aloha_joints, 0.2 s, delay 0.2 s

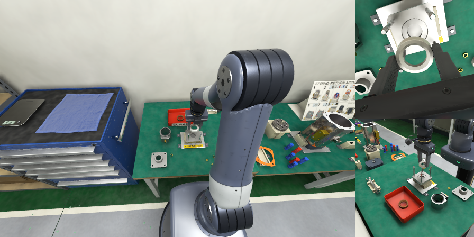R joints -5 29 100 0 51 4, 450 32 159, 0 0 -100, 0 -100 0, 51. Torso joints 532. Base. Head -3 50. Camera 18 149 753, 64 -3 -77, -5 -100 0
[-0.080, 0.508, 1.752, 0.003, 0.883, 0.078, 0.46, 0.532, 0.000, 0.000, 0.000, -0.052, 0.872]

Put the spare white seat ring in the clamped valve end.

[-0.075, 0.653, 1.767, 0.000, 0.716, 0.075, 0.38, 0.532, 0.000, 0.000, 0.000, -0.050, 0.870]
